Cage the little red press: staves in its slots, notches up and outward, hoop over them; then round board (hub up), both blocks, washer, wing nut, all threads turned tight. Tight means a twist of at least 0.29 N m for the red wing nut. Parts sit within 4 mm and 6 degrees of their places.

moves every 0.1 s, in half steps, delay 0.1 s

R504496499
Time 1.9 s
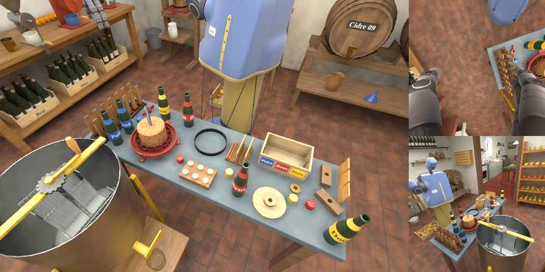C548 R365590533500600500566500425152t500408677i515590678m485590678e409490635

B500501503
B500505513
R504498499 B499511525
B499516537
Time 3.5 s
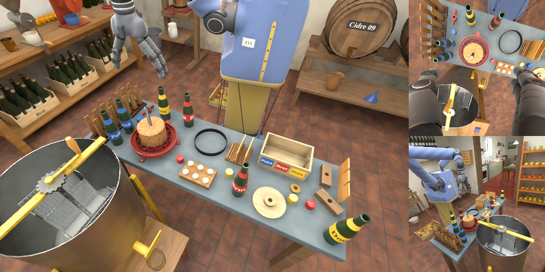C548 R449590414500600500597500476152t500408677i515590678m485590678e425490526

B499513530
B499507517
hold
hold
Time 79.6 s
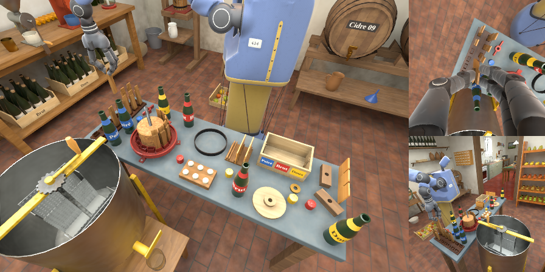C548 R387623472503600500600497499003t500487677i515513678m485512678e419510575

R569440406500442500500e517454421
R571452401500440500500e516460413
R574464396498438501500e517462408
R574472396497440499500e519466408
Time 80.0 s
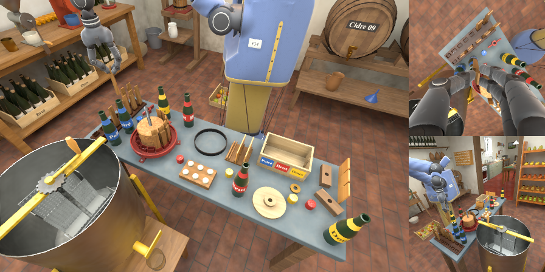C548 R402611451501600502590498543003t500487677i515513678m485512678e424497558

R574482396497440499500e505486410
R576490396497440499500e492506410
R577498393497440499500e487516408
R575504394497442499500e490518404
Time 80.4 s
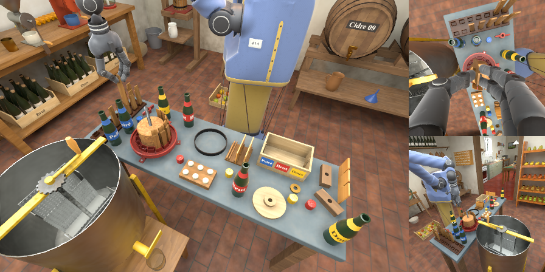C548 R419608427500600502562498579003t500487677i515513678m485512678e428491536

R574512396496446499500
R573522399496450499500
R569542406497452499500
R558566420497456499500
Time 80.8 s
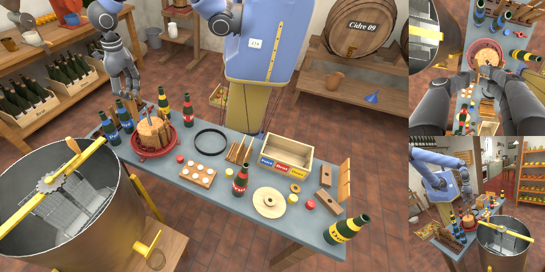C548 R435613404499600502525498597003t500487677i515513678m485512678e432491513

R536590449496464499500e464564434
R513604481495472497500e419604465
R497602503495484497500e427596482
R497588505e458564480
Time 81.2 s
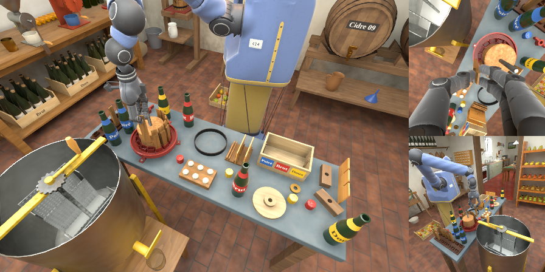C548 R441634395500600501500499600003t500487677i515513678m485512678e428502497

R505568503e476542478
R507550502e483532480
R503530503e488524489
Re494514494
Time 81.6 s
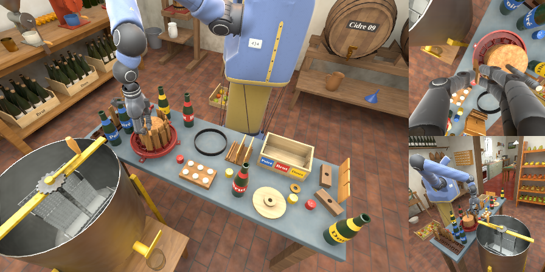C548 R442648395500600500499500600003t500487677i515513678m485512678e422511493

R499498503500500500500
hold
hold
R500500513499496503500
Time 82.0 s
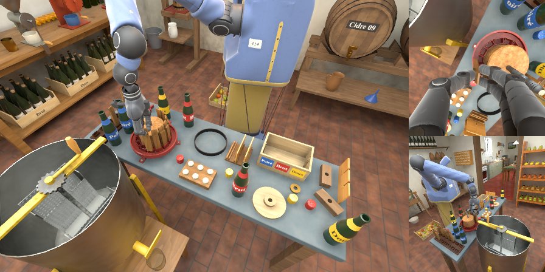C548 R441649395500600500500500600003t500487677i515513678m485512678e421512493

R497504528499492503500
R498504532499492503500
R500504525
R503504516
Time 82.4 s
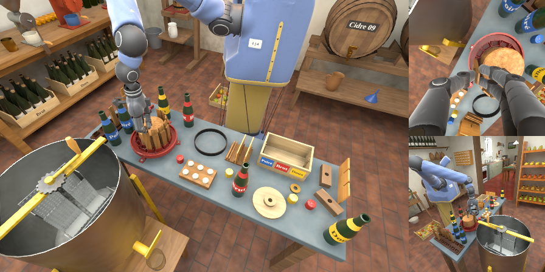C548 R440650400498600499495501600003t500487677i515513678m485512678e420512496

R504504507502500499500
R503506501
R503506501
R501508502
